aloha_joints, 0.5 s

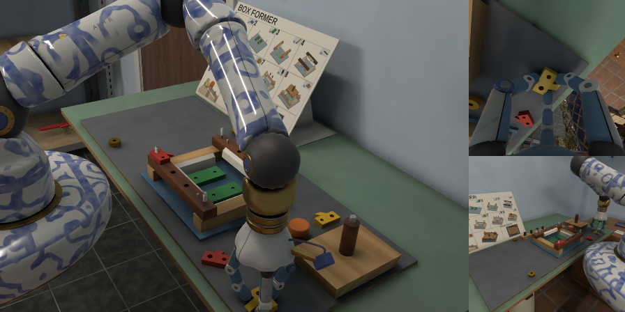R joints -2 64 -67 113 72 60 79, 349 -315 26, 0 0 -100, -100 0 0, 29, tips 0 -22 148, 19 13 147, -19 13 147. Torso joints 580. Base. Camera 1 -744 609, 48 71 -51, 84 -54 3
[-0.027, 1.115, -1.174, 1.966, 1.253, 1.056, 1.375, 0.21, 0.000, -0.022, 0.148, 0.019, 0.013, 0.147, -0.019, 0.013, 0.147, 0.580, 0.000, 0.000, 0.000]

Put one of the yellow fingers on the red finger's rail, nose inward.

[-0.050, 1.089, -1.203, 1.978, 1.223, 1.071, 1.351, 0.10, 0.000, -0.011, 0.142, 0.017, 0.005, 0.144, -0.016, 0.004, 0.144, 0.580, 0.000, 0.000, 0.000]
